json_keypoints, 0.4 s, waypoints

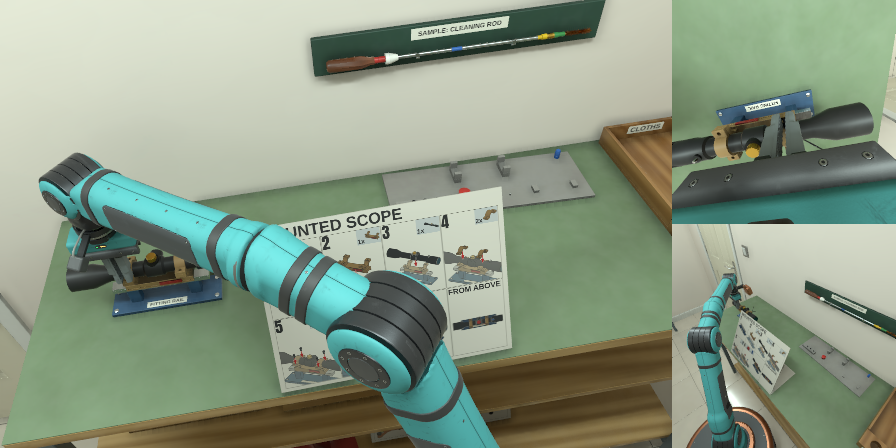R 572 628 968, 0 0 -100, 0 100 0, 7. Base. Camera -147 281 1757, 70 -6 -72, -15 -99 -7
{"arm": {"points": [572.7, 627.3, 1087.6, 572.3, 614.3, 967.5, 572.3, 641.0, 967.6]}, "base": [0.0, 0.0, 0.000]}

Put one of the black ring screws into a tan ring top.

{"arm": {"points": [573.3, 626.8, 1086.3, 573.0, 605.5, 966.4, 572.9, 647.2, 966.2]}, "base": [0.0, -0.1, 0.000]}
